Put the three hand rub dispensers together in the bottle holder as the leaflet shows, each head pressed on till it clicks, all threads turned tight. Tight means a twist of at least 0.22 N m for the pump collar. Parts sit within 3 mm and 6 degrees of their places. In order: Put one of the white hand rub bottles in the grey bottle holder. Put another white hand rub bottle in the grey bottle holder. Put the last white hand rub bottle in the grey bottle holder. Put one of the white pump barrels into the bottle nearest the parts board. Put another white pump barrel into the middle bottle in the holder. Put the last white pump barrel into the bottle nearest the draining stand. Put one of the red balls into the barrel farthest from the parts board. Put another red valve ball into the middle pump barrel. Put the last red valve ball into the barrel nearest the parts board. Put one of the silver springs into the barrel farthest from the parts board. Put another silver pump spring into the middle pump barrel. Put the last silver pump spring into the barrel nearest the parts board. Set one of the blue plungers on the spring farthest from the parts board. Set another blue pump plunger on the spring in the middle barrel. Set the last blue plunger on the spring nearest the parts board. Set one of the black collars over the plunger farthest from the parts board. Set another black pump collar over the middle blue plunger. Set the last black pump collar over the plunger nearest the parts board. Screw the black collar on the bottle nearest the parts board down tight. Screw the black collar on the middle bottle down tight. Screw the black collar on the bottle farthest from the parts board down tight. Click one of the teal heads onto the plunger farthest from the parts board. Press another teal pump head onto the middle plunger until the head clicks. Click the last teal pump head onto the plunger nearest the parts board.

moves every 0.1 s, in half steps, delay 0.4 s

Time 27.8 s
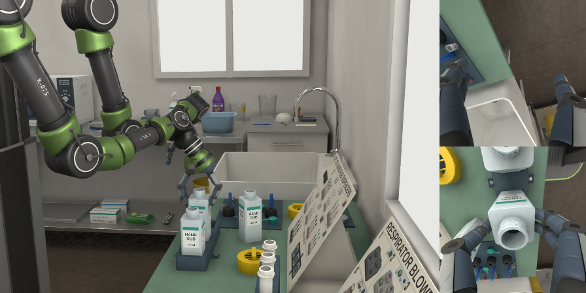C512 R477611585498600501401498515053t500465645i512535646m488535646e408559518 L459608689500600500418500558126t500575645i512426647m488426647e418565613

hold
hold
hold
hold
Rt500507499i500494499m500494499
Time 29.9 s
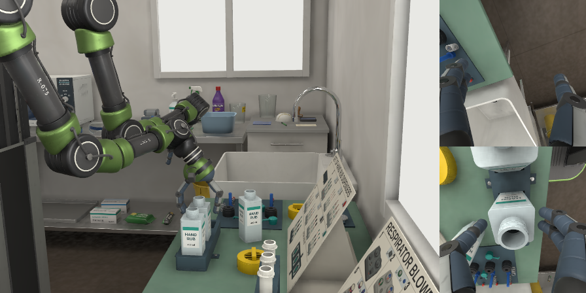C512 R477617585499600500401499515079t500451645i512547646m488547646e408559519 L459608689500600500418500558126t500575645i512426647m488426647e418565613

R506428501503496499500
R526440510507488499500
R554454522512480499500
R585470535518468499500
R613486545524458500500
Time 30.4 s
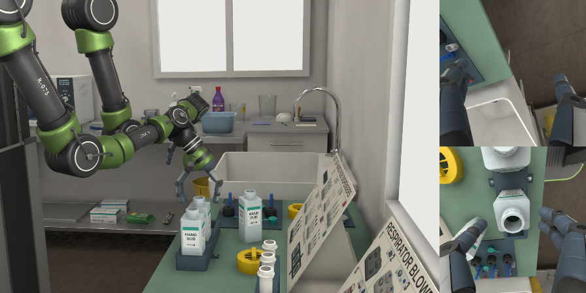C512 R477609585499600500401499515079t500451645i512547646m488547646e408559519 L459608689500600500418500558126t500575645i512426647m488426647e418565613

R626500551527452499500
R628510552529454500500
R613514545524460500500
R590514535519472502500
R562512524513482501500
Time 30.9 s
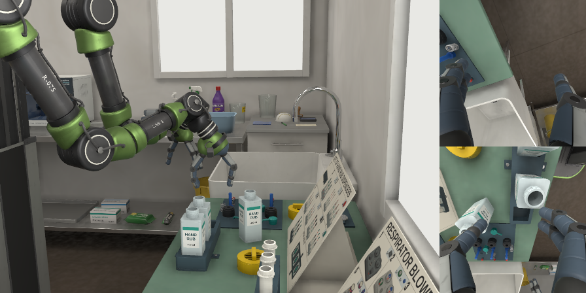C512 R490598591498600509400498497079t500451645i512547646m488547646e416555522 L459608689500600500418500558126t500575645i512426647m488426647e418565613

R537510515
R518506508
hold
hold
hold
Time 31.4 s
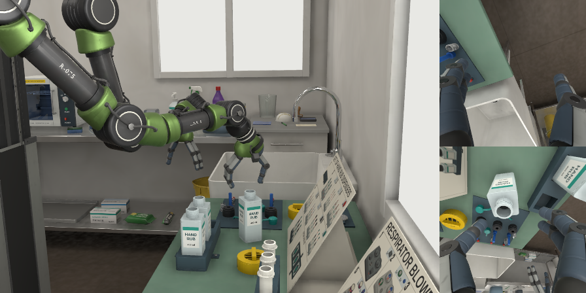C512 R514601601491597523405499470079t500451645i512547646m488547646e434542528 L459608689500600500418500558126t500575645i512426647m488426647e418565613

hold
hold
R499514497t500502500i500499500m500499500
R497530497501500498500t500506500i500496500m500496500
R496550498t500504500
R496560498t500504500
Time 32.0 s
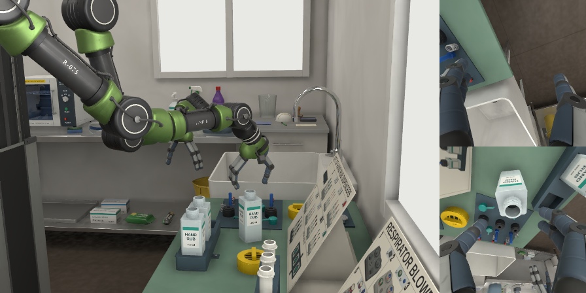C512 R516602602491597524405499468079t500451645i512547646m488547646e437540529 L459608689500600500418500558126t500575645i512426647m488426647e418565613

R496560498t500509500i500492500m500492500
R498554499t500503500i500498500m500498500
R497540497t500500501
R496526498t500497500
hold
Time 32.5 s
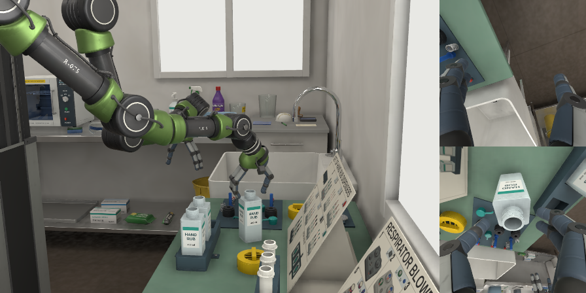C512 R516611602492597525405500468071t500456645i512544646m488544646e438539530 L459608689500600500418500558126t500575645i512426647m488426647e418565613

Rt500499500
hold
hold
Rt500505500i500495500m500495500
hold
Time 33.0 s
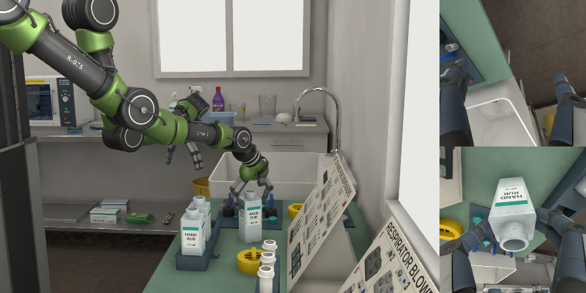C512 R516618602492597525405500468067t500457645i512542646m488542646e440535532 L459608689500600500418500558126t500575645i512426647m488426647e418565613

Rt500505500i500495500
Rt500505500i500495500m500495500
Rt500505500i500495500m500495500
R497498497t500505500i500495500
Rt500502500i500499500m500499500
Rt500507499i500495500m500495500
Rt500513498i500491499m500491499
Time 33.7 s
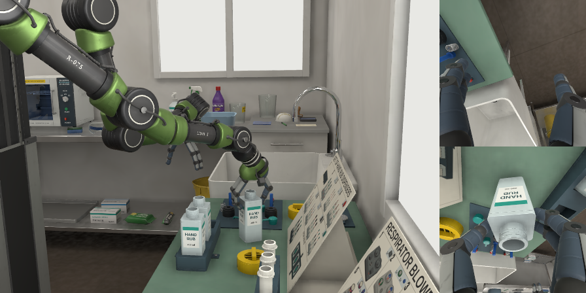C512 R516618602492597525405500468057t500463646i512536646m488536646e440535532 L459608689500600500418500558126t500575645i512426647m488426647e418565613

Rt500514497i500490498m500490498
R496488498t500514497i500489498m500489498
R496468498t500514497i500488498m500488498
R494448499500502500500
R485432500500508500500
R459428508501520503500
R422436517504534506500
